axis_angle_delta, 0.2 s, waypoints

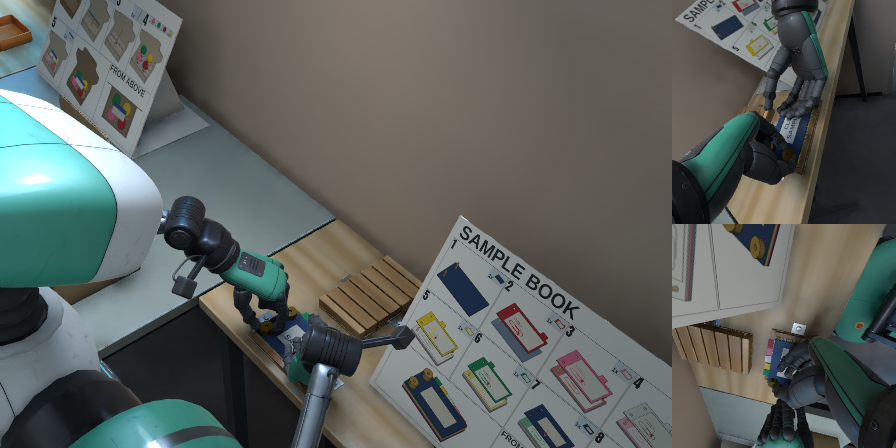R 478 55 63, 48 84 -27, -13 -24 -96, 17, tips 15 31 125, 21 63 125, 4 63 125, -12 63 121, -28 65 110. L 445 131 38, 4 -4 -100, -66 75 -5, 8, tips 15 -31 124, 15 -63 126, 7 -45 63, -10 -43 56, -22 -42 51. Base. Camera -55 -510 1000, 52 52 -68, 73 -68 4

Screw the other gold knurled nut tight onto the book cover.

right position: 0.0 0.0 -0.2; rotation: 0.86 -0.49 -0.10 0.4; gripper: 1.8; thumb: 0.0 0.0 0.0; index: 0.0 0.0 0.0; middle: 0.0 0.4 0.1; ring: 0.0 -0.1 0.0; little: 0.0 0.0 0.0
left position: 0.0 0.0 0.0; rotation: 0.00 0.00 1.00 23.5; gripper: 0.9; thumb: 0.0 0.1 0.0; index: 0.0 -0.2 0.0; middle: 0.0 0.0 0.0; ring: 0.0 0.0 0.0; little: 0.1 0.1 0.0
base: 0.0 0.0 0.0
